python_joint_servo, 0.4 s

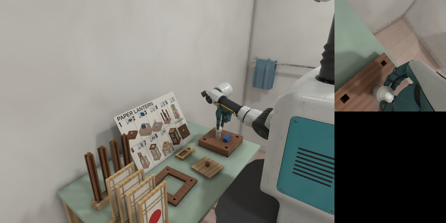R joints 32 33 63 14 -91 59, 480 -533 104, -10 34 -93, 24 -90 -36, 26, tips 16 24 124, 25 65 125, 6 67 126, -10 42 56, -22 42 51. Torso joints 420. Base. Camera -28 454 714, 60 -67 -43, -76 -65 -4
arm.servo_j([0.561, 0.573, 1.105, 0.237, -1.581, 1.038])
arm.gripper.move(0.026)
arm.move_thumb(0.016, 0.024, 0.124)
arm.move_index(0.025, 0.065, 0.125)
arm.move_middle(0.006, 0.067, 0.126)
arm.move_ring(-0.010, 0.042, 0.056)
arm.move_little(-0.022, 0.042, 0.051)
torso.move(0.420)
base.move(0.000, 0.000, 0.000)

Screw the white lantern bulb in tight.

arm.servo_j([0.652, 0.520, 0.981, 0.145, -1.788, 1.887])
arm.gripper.move(0.011)
arm.move_thumb(0.020, 0.058, 0.111)
arm.move_index(0.021, 0.047, 0.119)
arm.move_middle(0.005, 0.048, 0.117)
arm.move_little(-0.021, 0.041, 0.051)
